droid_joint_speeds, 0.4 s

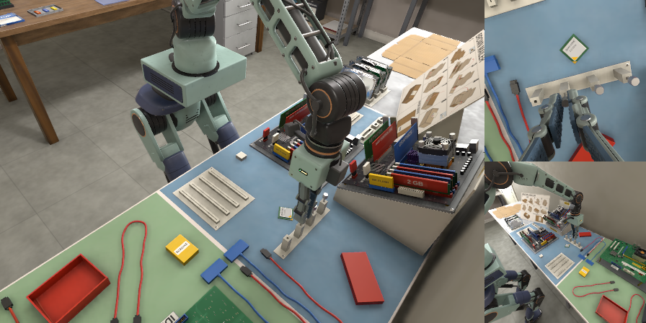R joints 27 45 14 77 -11 59 -12, 594 -193 88, 1 0 -100, 0 100 0, 10. Torso joints 312. Base. Camera 771 -612 630, -47 55 -69, 73 68 5

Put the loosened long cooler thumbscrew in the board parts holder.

[0.00, 0.03, -0.01, 0.01, -0.01, -0.04, 0.00, 1.00, 0.000, 0.000, 0.000, 0.000]
